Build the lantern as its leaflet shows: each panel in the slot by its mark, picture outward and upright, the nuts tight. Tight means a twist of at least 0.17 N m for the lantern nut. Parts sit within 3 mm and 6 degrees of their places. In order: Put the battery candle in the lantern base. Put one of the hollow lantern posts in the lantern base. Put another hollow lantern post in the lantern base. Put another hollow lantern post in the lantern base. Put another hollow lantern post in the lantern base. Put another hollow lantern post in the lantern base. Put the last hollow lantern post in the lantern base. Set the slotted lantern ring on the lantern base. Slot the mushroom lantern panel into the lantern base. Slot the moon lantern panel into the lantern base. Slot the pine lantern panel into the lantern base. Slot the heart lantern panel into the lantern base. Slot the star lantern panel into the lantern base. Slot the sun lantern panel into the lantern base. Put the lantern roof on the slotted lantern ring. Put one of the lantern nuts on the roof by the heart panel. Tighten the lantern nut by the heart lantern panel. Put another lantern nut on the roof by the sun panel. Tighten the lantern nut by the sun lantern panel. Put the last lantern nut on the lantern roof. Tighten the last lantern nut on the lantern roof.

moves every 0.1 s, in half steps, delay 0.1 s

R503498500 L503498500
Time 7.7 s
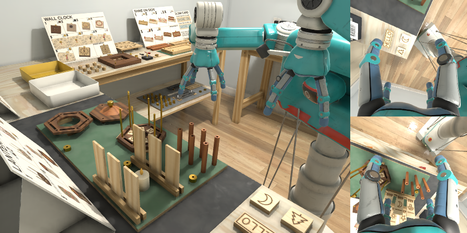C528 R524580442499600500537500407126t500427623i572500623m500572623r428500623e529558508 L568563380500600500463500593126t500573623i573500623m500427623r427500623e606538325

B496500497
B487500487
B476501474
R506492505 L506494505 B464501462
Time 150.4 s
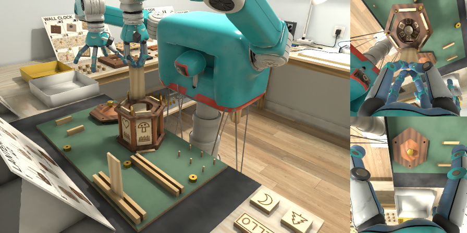C528 R432581495500600500400500500126t500406608i594500609m500592611r406500609e406542561 L472568458501600504446504416005t500509622i509500622m500490622r491500622e530508412

L502544503497502502500
L503554505497500502500
L503558505
L504556502
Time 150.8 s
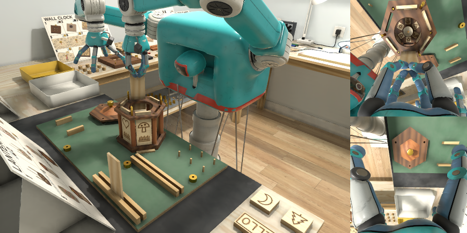C528 R432581495500600500400500500126t500406608i594500609m500592611r406500609e406542561 L472579458500600502446502416005t500509622i509500622m500490622r491500622e527511412

L503552500
L501544502
L501530502
L503514500i478499484m501521486r522499484
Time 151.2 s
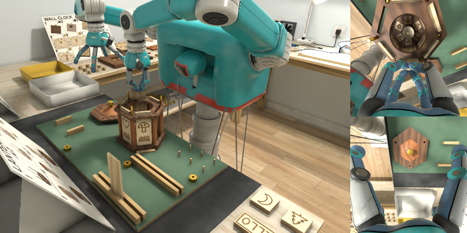C528 R432581495500600500400500500126t500406608i594500609m500592611r406500609e406542561 L472590458500600503446502416005t500509622i509500622m500490622r491500622e525516411

L501502502
L501498502
hold
hold
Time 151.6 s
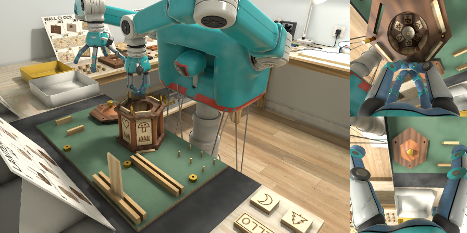C528 R432581495500600500400500500126t500406608i594500609m500592611r406500609e406542561 L472592458499600503446502416005t500509622i509500622m500490622r491500622e525516411

L502498499501500502500
L502500499502500503500
L503502500503500505500
L503504500
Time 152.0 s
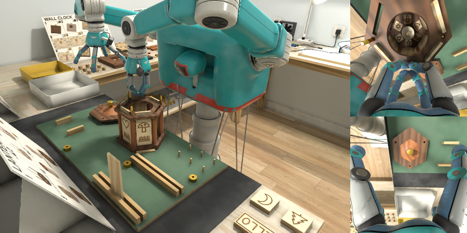C528 R432581495500600500400500500126t500406608i594500609m500592611r406500609e406542561 L473592458497600504446502416005t500509622i509500622m500490622r491500622e526517409

L503508500501500502500
L503514500
L503514500
Li477499483m501523485r523499483
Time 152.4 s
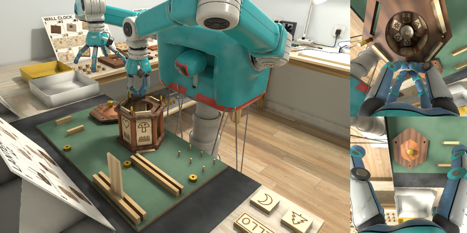C528 R432581495500600500400500500126t500406608i594500609m500592611r406500609e406542561 L472593458496600505446502416005t500509621i509500622m500490622r491500622e526517409

Lt500485490i476500483m500524483r524500483
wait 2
L504500499m500525482r525500482
L506486501t500484490i475500482
L503484500
L501488502
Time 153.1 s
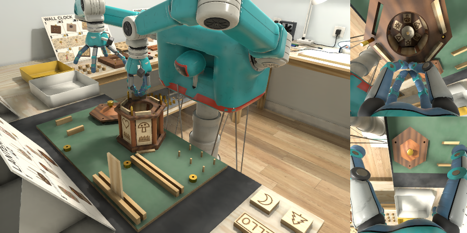C528 R432581495500600500400500500126t500406608i594500609m500592611r406500609e406542561 L473591458497600505446502416005t500509621i509500622m500490622r491500622e526516409

hold
hold
L501498502498500501500
L501500502496500501500
L502502503496500501500
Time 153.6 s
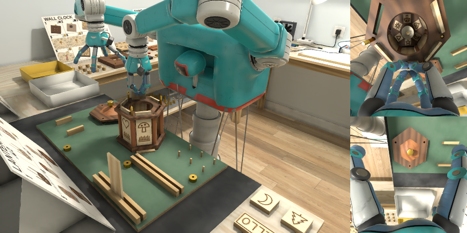C528 R432581495500600500400500500126t500406608i594500609m500592611r406500609e406542561 L473591458496600504446501416005t500509621i509500622m500490622r491500622e526516410

L501504502
L501506502498500501500
L501506502
Le499496506
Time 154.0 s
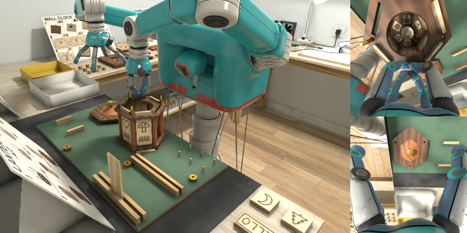C528 R432581495500600500400500500126t500406608i594500609m500592611r406500609e406542561 L473593458496600502446500416005t500509621i509500622m500490622r491500622e525516410

hold
hold
hold
L501502502
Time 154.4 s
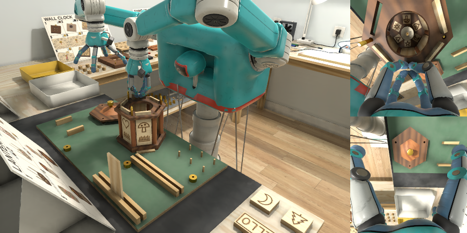C528 R432581495500600500400500500126t500406608i594500609m500592611r406500609e406542561 L473593458496600502446499416005t500509621i510500622m500490622r491500622e525515411

L501506502
L503504500
hold
hold
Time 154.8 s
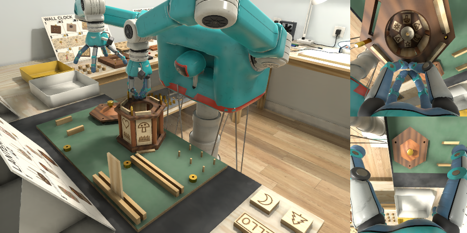C528 R432581495500600500400500500126t500406608i594500609m500592611r406500609e406542561 L473595458496600502446499416005t500509621i509500622m500490622r491500622e525516411

hold
L501498502t500492495i487500492m500513492r513500492
Lt500499500i499500500m500501500r501500500
Lt500501500i502500500m500499500r499500500
Lt500503500i503500500m500497500r498500500
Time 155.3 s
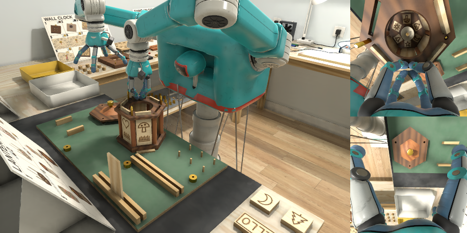C528 R432581495500600500400500500126t500406608i594500609m500592611r406500609e406542561 L473595458496600502446499416008t500511622i511500623m500489623r489500623e525516411

Lt500503499i503500499m500497499r497500499
Lt500508500i508500500m500492500r491500500
Lt500510501i510500501m500490501r490500500
Lt500507501i508500501m500493501
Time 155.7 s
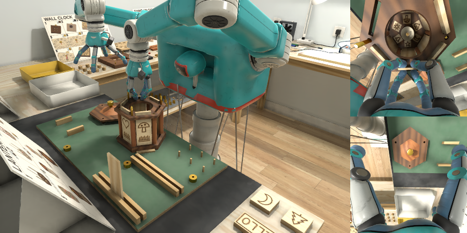C528 R432581495500600500400500500126t500406608i594500609m500592611r406500609e406542561 L473595458496600502446499416023t500519622i518500622m500482622r482500623e525516411

Li504500501r497500501
hold
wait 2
L501488502
L501476502
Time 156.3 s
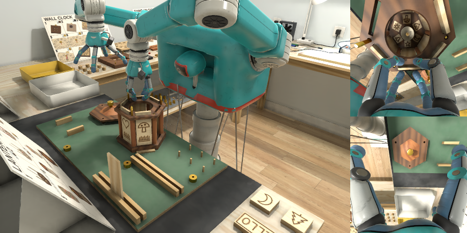C528 R432581495500600500400500500126t500406608i594500609m500592611r406500609e406542561 L473594458496600502446499416030t500522623i521500623m500478623r478500624e525516411

L500460490500504500500
L499444471500510500500
L498448438499522498500
L496472402499536498500
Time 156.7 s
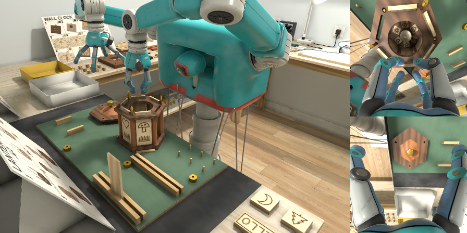C528 R432581495500600500400500500126t500406608i594500609m500592611r406500609e406542561 L472585451496600502439499421030t500522623i522500623m500478623r479500624e530514407

L493492377497542500500
L493498370497544500500
L493496373496546498500
L494496374496546498500
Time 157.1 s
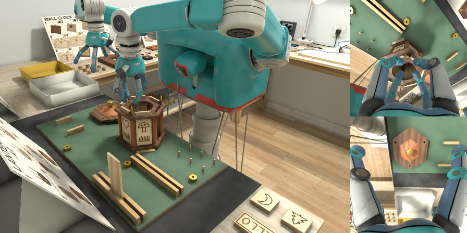C528 R432581495500600500400500500126t500406608i594500609m500592611r406500609e406542561 L470584424498600502417499445030t500522623i522500623m500478623r479500624e538521396

L493496373497546500500
L493496373499546498500
L493496373499548498500
L494496374497548500500
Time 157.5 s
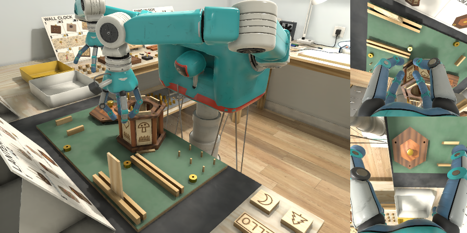C528 R432581495500600500400500500126t500406608i594500609m500592611r406500609e406542561 L468584396499600501403500476030t500522623i522500623m500478623r479500624e541528391

L495496386497542500500
L497496409497534500500
L497496441497522500500
L500496476499510498500
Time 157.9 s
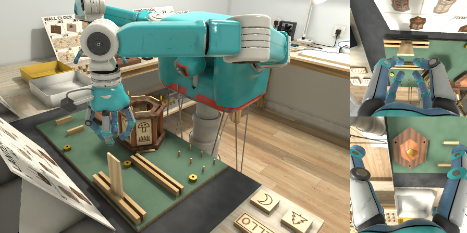C528 R432581495500600500400500500126t500406608i594500609m500592611r406500609e406542561 L467584376500600500400500500030t500522623i522500623m500478623r479500624e538533391

hold
hold
L501496502498500501500
hold
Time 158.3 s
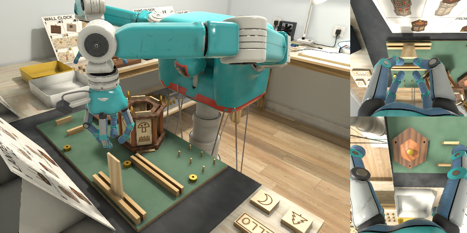C528 R432581495500600500400500500126t500406608i594500609m500592611r406500609e406542561 L467584375501600500400501502030t500522623i522500623m500478623r479500624e538533391

hold
L500526503
L501554502
L503562500
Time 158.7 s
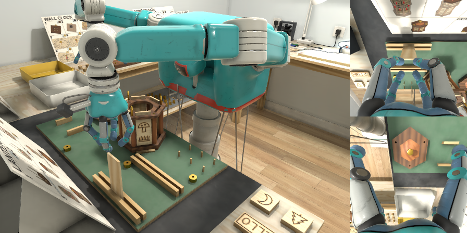C528 R432581495500600500400500500126t500406608i594500609m500592611r406500609e406542561 L467590375500600500400500502030t500522623i522500623m500478623r479500624e538536390

L501546502e499516496
L501524504
L502506503
hold
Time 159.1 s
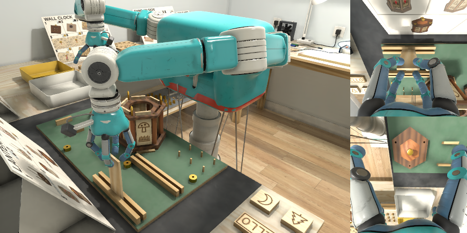C528 R432581495500600500400500500126t500406608i594500609m500592611r406500609e406541561 L467597376500600500400500502030t500522623i522500623m500478623r479500624e538538390

hold
Lt500497500i496500500m500504500r505500499
Lt500489500i488500500m500512500r512500499
Lt500489500r511500500
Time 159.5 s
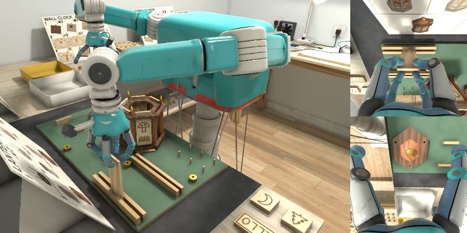C528 R432581495500600500400500500126t500406608i594500609m500592611r406500609e406541561 L467597375500600500400500502022t500518623i518500624m500482623r483500623e538538389

Lt500492496i487500494m500513494r513500494
Lt500498500i496500499m500503499r503500499
Lt500493496i489500494m500511494r511500494
Lt500484491i477500486m500522486r522500486
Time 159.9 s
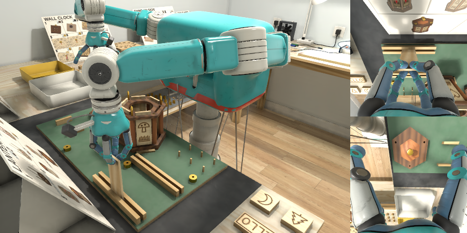C528 R432581495500600500400500500126t500406608i594500609m500592611r406500609e406541561 L467597375500600500400500502009t500512622i511500623m500489622r489500622e538538389

Lt500475482i466500471m500533472r533500472
R503502500
R510530490 Lt500479485i468500474m500531475r531500475
R518566480 Li470500475m500530476r530500476
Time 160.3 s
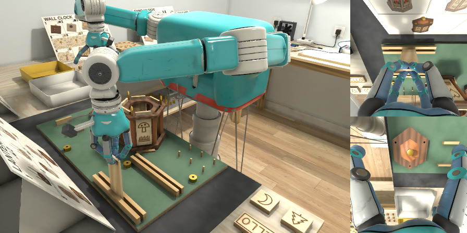C528 R433583494500600500400500500126t500406608i594500609m500592611r406500609e406543559 L467597375500600500400500502005t500509621i510500622m500490622r491500622e538538389

R526596471 Lt500481487i470500477m500529478r529500478
R531608468 L500494500i471500478m500528479r528500479
R528598470 L501476502t500482487i472500478
R521574478 L501456504t500482488i472500479m500527480r527500480
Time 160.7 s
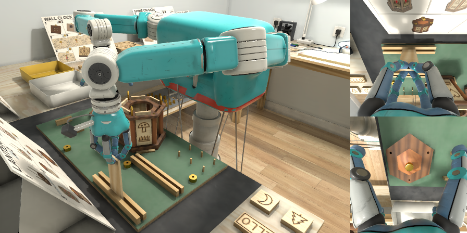C528 R438605487500600501400500500126t500406608i594500609m500592611r406500609e405555551 L467595375501600500400501502006t500509621i510500622m500490622r491500622e538537390

R512538489 L505434514500506500500i473500480m500526481r526500481
R506510498 L512422531500514500500t500483489
L524426564500530500500
L532436593499542498500i474500481m500525482r525500482
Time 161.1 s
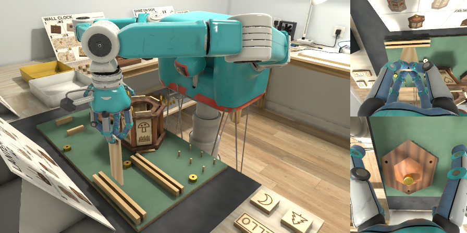C528 R440611485500600500400500500126t500406608i594500609m500592611r406500609e405559549 L469581382500600500401500513006t500509622i510500622m500490622r491500622e542529390

L537442607499548498500
L537444607500550497500t500484489
L537444607500550497500
L538442608500550497500
